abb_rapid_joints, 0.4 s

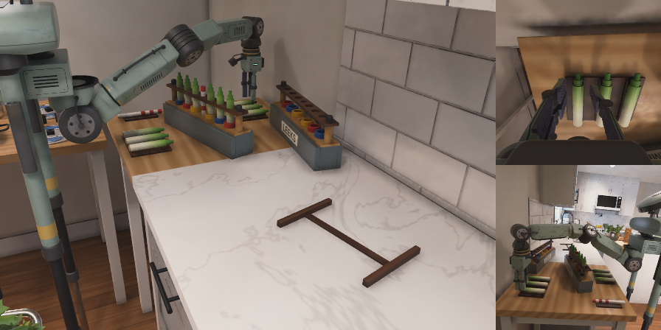R joints -4 122 -130 47 -41 88 -142, 838 253 54, -1 0 -100, 1 -100 0, 40. Torso joints 611. Base. Camera 248 -1189 512, 34 83 -44, 93 -37 1
MoveAbsJ [-3.9,121.7,-129.5,46.7,-40.7,88.4,-142.3], vmax, fine, tool0;
g_MoveTo 40.1;
Set_torso [611.0];
Set_base [0.0,0.0,0.0];

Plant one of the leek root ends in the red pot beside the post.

MoveAbsJ [-0.9,119.1,-122.8,50.2,-47.4,87.1,-138.7], vmax, fine, tool0;
g_MoveTo 27.2;
Set_base [0.0,-0.1,0.0];
